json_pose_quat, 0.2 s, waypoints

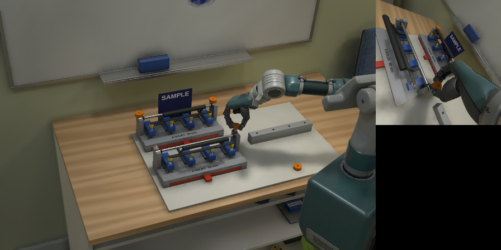R 574 -186 129, 0 0 -100, 96 27 0, 17, tips 14 29 124, 24 59 125, 6 63 125, -10 43 56, -22 42 51. Camera -320 953 1197, 56 -57 -60, -69 -72 4
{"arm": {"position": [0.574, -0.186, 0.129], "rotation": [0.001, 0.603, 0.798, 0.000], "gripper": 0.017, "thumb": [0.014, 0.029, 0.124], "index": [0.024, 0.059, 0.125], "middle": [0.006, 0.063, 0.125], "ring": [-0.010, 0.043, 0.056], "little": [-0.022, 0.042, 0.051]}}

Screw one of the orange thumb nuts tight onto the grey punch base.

{"arm": {"position": [0.574, -0.183, 0.133], "rotation": [-0.001, 0.602, 0.799, -0.003], "gripper": 0.003, "thumb": [0.015, 0.043, 0.120], "index": [0.023, 0.055, 0.123], "middle": [0.006, 0.054, 0.122], "ring": [-0.010, 0.042, 0.056], "little": [-0.021, 0.041, 0.052]}}
